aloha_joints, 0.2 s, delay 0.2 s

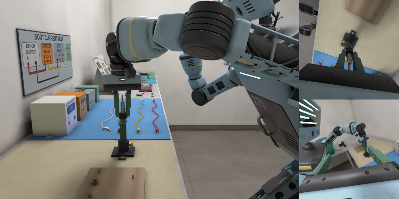R joints 64 46 30 125 -54 84 -5, 365 -286 357, 27 96 -8, 95 -27 -12, 110. L joints 143 13 -109 72 114 -84 154, 590 64 134, 0 0 -100, 99 16 0, 21. Torso joints 328. Camera 513 830 336, -1 -98 -21, -100 1 0
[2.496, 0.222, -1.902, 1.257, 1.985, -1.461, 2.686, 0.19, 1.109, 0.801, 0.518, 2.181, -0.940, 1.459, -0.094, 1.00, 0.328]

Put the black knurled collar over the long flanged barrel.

[2.494, 0.223, -1.903, 1.261, 1.983, -1.457, 2.688, 0.44, 1.109, 0.801, 0.518, 2.181, -0.940, 1.459, -0.094, 1.00, 0.328]
